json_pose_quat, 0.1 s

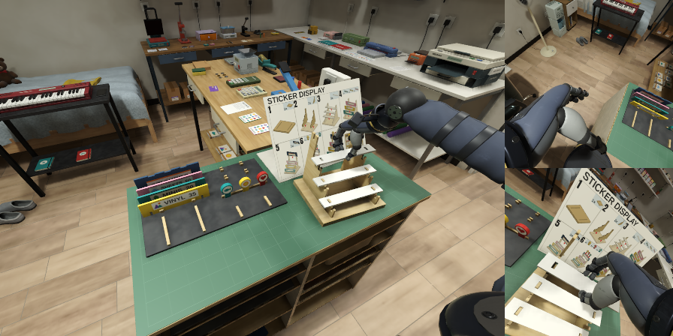R 542 -472 165, 0 0 -100, 100 -2 0, 29, tips 16 24 124, 24 68 125, 6 69 125, -10 43 56, -22 42 51. L 376 333 361, 24 -58 -78, -59 -72 36, 96, tips 15 12 123, 21 -106 124, 4 -106 125, -13 -107 122, -28 -104 102. Base. Head -20 41. Camera 130 -28 573, 71 -25 -66, -34 -94 0
{"right": {"position": [0.542, -0.472, 0.165], "rotation": [0.001, 0.714, 0.701, -0.002], "gripper": 0.029, "thumb": [0.016, 0.024, 0.124], "index": [0.024, 0.068, 0.125], "middle": [0.006, 0.069, 0.125], "ring": [-0.010, 0.043, 0.056], "little": [-0.022, 0.042, 0.051]}, "left": {"position": [0.376, 0.333, 0.361], "rotation": [0.261, 0.904, -0.264, 0.211], "gripper": 0.096, "thumb": [0.015, 0.012, 0.123], "index": [0.021, -0.106, 0.124], "middle": [0.004, -0.106, 0.125], "ring": [-0.013, -0.107, 0.122], "little": [-0.028, -0.104, 0.102]}, "base": [0.000, 0.000, 0.000], "head": [-0.345, 0.720]}

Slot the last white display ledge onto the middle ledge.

{"right": {"position": [0.543, -0.471, 0.165], "rotation": [0.003, 0.714, 0.700, -0.002], "gripper": 0.015, "thumb": [0.017, 0.038, 0.121], "index": [0.023, 0.062, 0.124], "middle": [0.006, 0.063, 0.122]}}
